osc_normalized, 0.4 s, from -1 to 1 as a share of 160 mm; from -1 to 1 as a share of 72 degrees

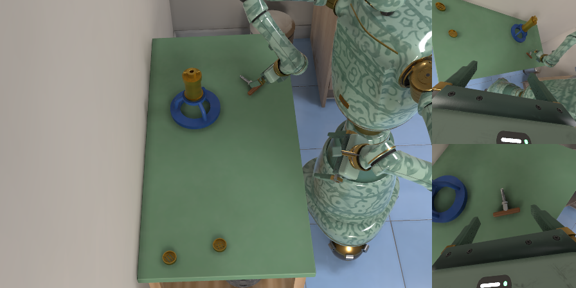R 345 -246 100, 24 -60 -77, -93 -36 -1, 110. L 468 329 389, 25 -70 -67, -70 -61 38, 110. Base. Camera 1089 1039 1698, -23 -55 -81, -90 43 -4

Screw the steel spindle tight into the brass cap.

[0.045, -0.108, -0.179, 0.000, 0.000, 0.000, -1.00, 0.000, 0.000, 0.000, 0.000, 0.000, 0.000, -1.00, 0.000, 0.000, 0.000]
